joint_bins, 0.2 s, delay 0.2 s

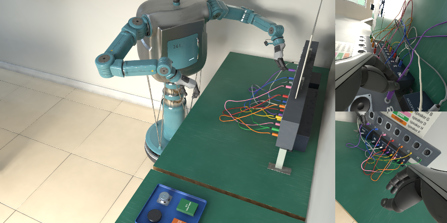R joints 75 58 -72 118 84 -55 14, 439 -141 203, -18 17 -97, 68 73 0, 24, tips 15 27 124, 21 67 125, 4 66 125. L joints -23 66 28 109 81 -45 -63, 452 489 161, 44 33 -84, -59 80 1, 0, tips 16 -39 126, 22 -54 126, 4 -52 126. Torso joints 293. Base. Camera 1545 -815 1114, -70 35 -62, 47 88 -4

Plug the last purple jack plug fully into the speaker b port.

128 128 128 128 128 128 128 64 128 128 128 128 128 128 128 128 128 130 130 125 125 130 129 127 0 129 125 127 128 128 128 128 129 127 128 128 128 128
